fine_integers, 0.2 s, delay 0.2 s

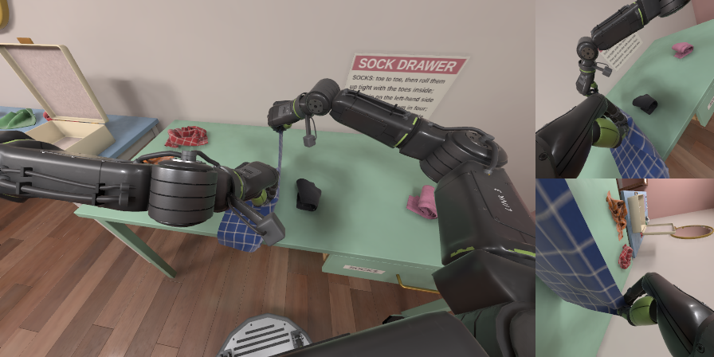R 651 -180 404, 62 -23 -76, 34 94 0, 0, tips 14 42 125, 22 49 125, 7 49 126, -12 47 121, -27 49 109. L 343 -68 410, 16 -16 -97, -69 69 -23, 0, tips 13 -50 120, 17 -57 126, 4 -55 125, -12 -49 122, -27 -51 109. Base. Head -12 45. Camera 103 -18 729, 69 -15 -71, -21 -98 0
65141,-18006,40437,4202,23964,-1608,0,1429,4160,12452,2152,4872,12507,748,4916,12607,-1246,4664,12118,-2724,4907,10938,34327,-6772,41002,-11549,28065,-3187,0,1286,-5019,12006,1667,-5735,12626,439,-5457,12536,-1230,-4922,12173,-2716,-5131,10949,0,0,0,-2089,7857

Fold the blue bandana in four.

64049,-21034,37590,4290,24390,-1489,0,1991,7639,10635,1838,3037,11598,501,3857,12047,-1246,4658,12118,-2801,4977,10933,33199,-9844,38164,-11543,28064,-3228,0,1846,-7115,10834,2002,-3588,11750,492,-4595,12091,-1231,-4916,12174,-2706,-5130,10950,10,0,1,-2084,7856
